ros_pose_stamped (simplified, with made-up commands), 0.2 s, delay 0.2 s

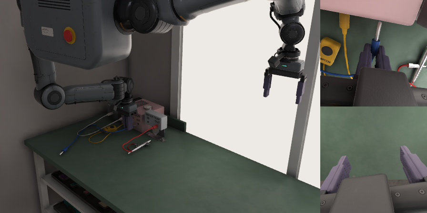R 359 -536 366, 0 0 -100, 0 -100 0, 94. L 399 152 48, 7 -2 -100, -18 -98 0, 12. Base. Camera -787 -846 784, 76 53 -38, 57 -82 1
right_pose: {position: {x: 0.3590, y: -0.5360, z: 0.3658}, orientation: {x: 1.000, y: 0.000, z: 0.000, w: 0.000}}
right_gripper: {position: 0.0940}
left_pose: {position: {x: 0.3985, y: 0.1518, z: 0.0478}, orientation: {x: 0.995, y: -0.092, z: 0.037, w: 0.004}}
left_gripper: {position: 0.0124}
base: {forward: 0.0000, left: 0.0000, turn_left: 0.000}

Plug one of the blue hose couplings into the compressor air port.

right_pose: {position: {x: 0.3587, y: -0.5357, z: 0.3656}, orientation: {x: 1.000, y: 0.000, z: 0.000, w: 0.000}}
left_pose: {position: {x: 0.4006, y: 0.1520, z: 0.0472}, orientation: {x: 0.995, y: -0.093, z: 0.037, w: 0.004}}
left_gripper: {position: 0.0002}
base: {forward: 0.0002, left: 0.0000, turn_left: 0.000}
